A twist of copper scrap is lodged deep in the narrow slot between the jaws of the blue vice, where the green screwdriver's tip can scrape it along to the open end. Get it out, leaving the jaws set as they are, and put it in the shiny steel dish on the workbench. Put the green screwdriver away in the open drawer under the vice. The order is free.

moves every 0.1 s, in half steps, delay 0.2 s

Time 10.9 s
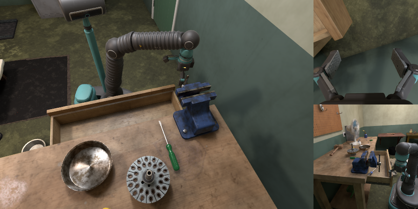C556 R542657403500600500499500600096e454634425

hold
R500496500
R500482500e500482500
R500466500e500464500
R500452500e500456500
R500446500e504458500
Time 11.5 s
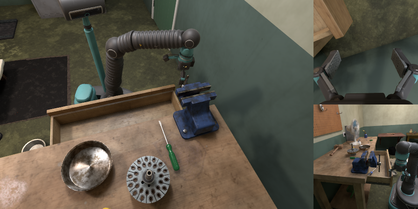C556 R542653403500600500499500600096e455631425

R500452500e502458500
R500458500e500458500
R500460500e500458500
R500458500e500458500
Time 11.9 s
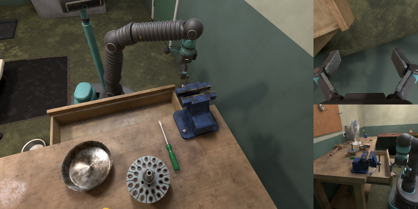C556 R542643403500600500499500600096e455622425

R500468500e496458500
R500482500e494468501
hold
hold
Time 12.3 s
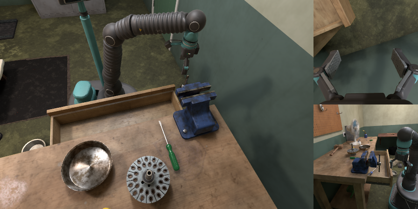C556 R542636403500600500499500600096e455613425

hold
hold
R491496491498496500460
R482490482494490501460
R467482469488480499460
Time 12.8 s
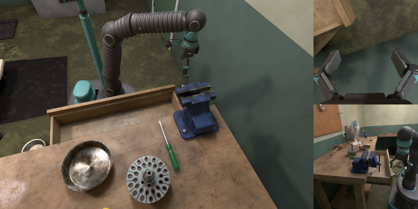C556 R542636403500600500499500600096e454613425

R456476458484474499500
R449472452482472502460
R449472450480470504462
R449472450480468504500
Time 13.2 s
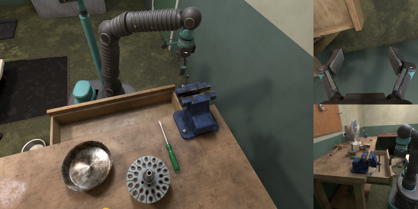C556 R534632396501600491484509598069e447612426

R451472452480468504500
R455472452478470504500
R459470450478470504500
R463470449478470504500
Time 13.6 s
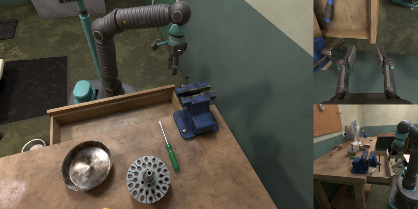C556 R523626385502597477461522590041e440612428

R467470447478470506500
R469470447476470506500
R473472444476472506500
R475472444476472506500
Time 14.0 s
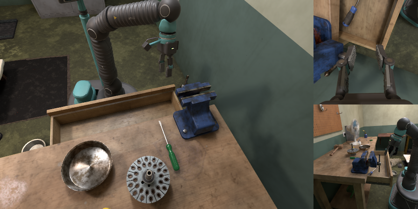C556 R515620374505593463441533574041e434612431

R479476444477472508500
R481480446477472508500
R485482445477472510500
R487488443477472512500
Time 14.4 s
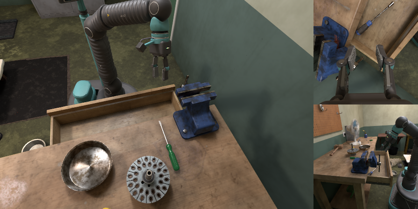C556 R510615362510586450426540554041e431612433

R493494442477474512500
R495498444477474512500
R499504444477472514500
R501508444479472514500
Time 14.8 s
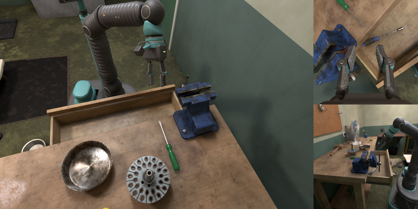C556 R508612350514578439414540531041e430612435

R505512445479474516500
R509514447479474516500
R513518447479474516500
R513518449479474516500
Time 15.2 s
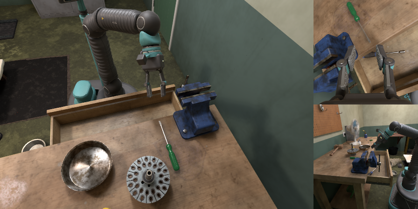C556 R508614338519570431405532507041e430612435

R516518454479476516500
R513514465483480512500
R510512475489486507500
R505506488494492505500
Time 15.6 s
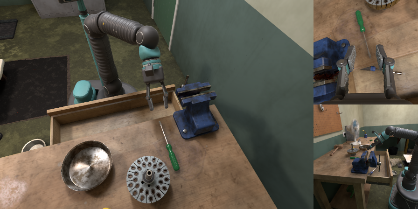C556 R511618327524562425403520485041e432612435

hold
hold
hold
R505502489502500502500
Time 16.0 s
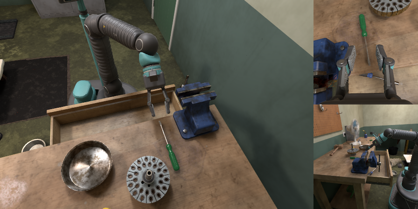C556 R512619325526560425403516480041e432612435

R512508475505498506500
R522516454509498509500
R529518439513496513500
R535528424516492517500
R537532418518490516500
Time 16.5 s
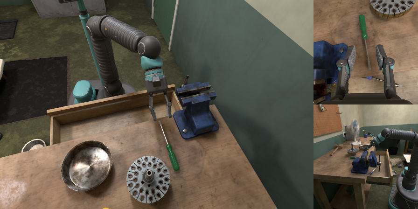C556 R515621318524565428403512479041e441612425

R536538414518490516500
R533542417515488515500
R527544427513488513500
R521540442511490509500
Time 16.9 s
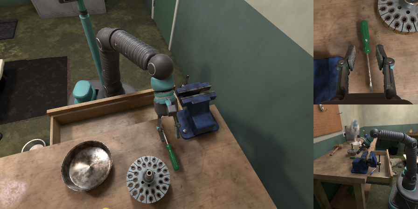C556 R523629300520577439404503473041e456616405

R514536461507494505500
R508532475
R505526486
R503522488
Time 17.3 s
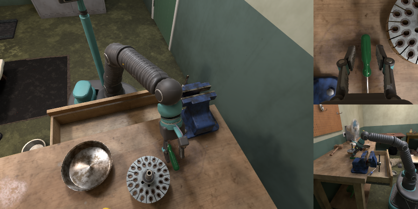C556 R527636290519582446405500467041e462621395

R503514494
hold
hold
hold
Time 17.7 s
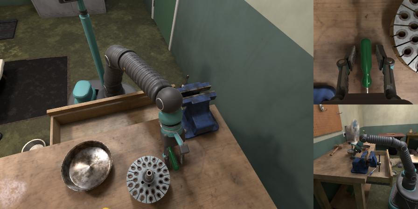C556 R528641287519582446406500467041e463621394

R500498500500500500460
hold
hold
hold
hold
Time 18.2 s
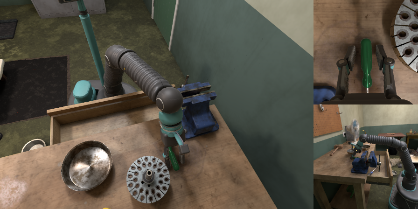C556 R528641287519582446406500467041e463621394

hold
hold
hold
R498492504
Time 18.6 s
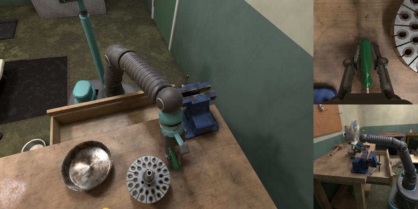C556 R528641287519582446406500467023e463621394

R495478512
R498456520494500499500
R506436524484500495500
R516424525473498494500
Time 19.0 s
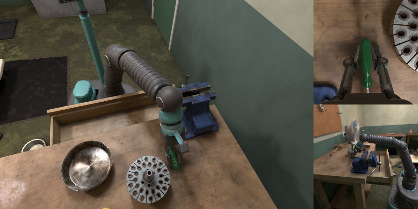C556 R527638289519582445406500467023e462620395

R524422522467496493500
R528424520465494491500
R530424517463492489500
R530424519463492487500
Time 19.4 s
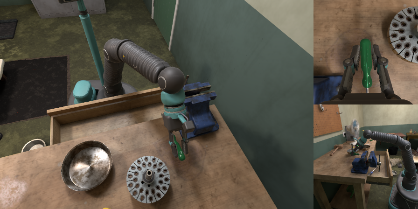C556 R531623293523568431406497466023e459617404

R530428519463492487500
R530428519465490489500
R530428521465488489500
R528428524465488489500
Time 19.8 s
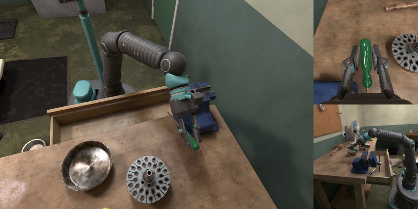C556 R538607297533545417408495461023e456615411

R526428526465486489500
R527426528465484489500
R523426534467482489500
R526430540469482489500
